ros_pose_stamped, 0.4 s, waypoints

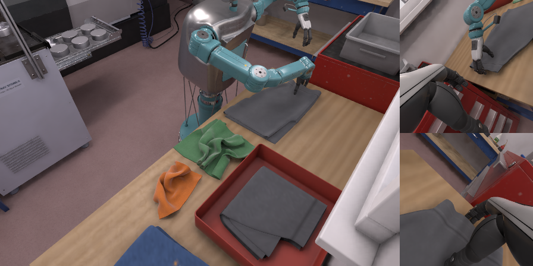R 502 144 17, 0 -1 -100, 6 100 -1, 86, tips 15 -4 125, 21 97 126, 4 97 126. L 372 332 183, 0 0 -100, -86 52 0, 83, tips 15 3 125, 21 -96 126, 4 -96 125. Base. Camera 748 -1087 867, -41 54 -74, 79 61 0
right_pose: {position: {x: 0.5025, y: 0.1435, z: 0.0173}, orientation: {x: -0.028, y: -1.000, z: 0.003, w: 0.000}}
right_gripper: {position: 0.0855}
right_thumb: {thumb_x: 0.0148, thumb_y: -0.0038, thumb_z: 0.1247}
right_index: {index_x: 0.0213, index_y: 0.0967, index_z: 0.1257}
right_middle: {middle_x: 0.0036, middle_y: 0.0968, middle_z: 0.1257}
left_pose: {position: {x: 0.3723, y: 0.3324, z: 0.1826}, orientation: {x: 0.491, y: -0.871, z: -0.001, w: 0.001}}
left_gripper: {position: 0.0834}
left_thumb: {thumb_x: 0.0151, thumb_y: 0.0028, thumb_z: 0.1247}
left_index: {index_x: 0.0211, index_y: -0.0956, index_z: 0.1255}
left_middle: {middle_x: 0.0039, middle_y: -0.0955, middle_z: 0.1254}
base: {forward: 0.0000, left: 0.0000, turn_left: 0.000}

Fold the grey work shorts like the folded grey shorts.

right_pose: {position: {x: 0.5030, y: 0.1406, z: 0.0130}, orientation: {x: -0.028, y: -1.000, z: 0.000, w: 0.000}}
right_gripper: {position: 0.0839}
right_thumb: {thumb_x: 0.0148, thumb_y: -0.0008, thumb_z: 0.1252}
right_index: {index_x: 0.0213, index_y: 0.0947, index_z: 0.1262}
right_middle: {middle_x: 0.0037, middle_y: 0.0967, middle_z: 0.1257}
left_pose: {position: {x: 0.3718, y: 0.3320, z: 0.1824}, orientation: {x: 0.491, y: -0.871, z: -0.001, w: 0.001}}
left_gripper: {position: 0.0829}
left_middle: {middle_x: 0.0040, middle_y: -0.0957, middle_z: 0.1254}
base: {forward: -0.0004, left: 0.0005, turn_left: 0.000}
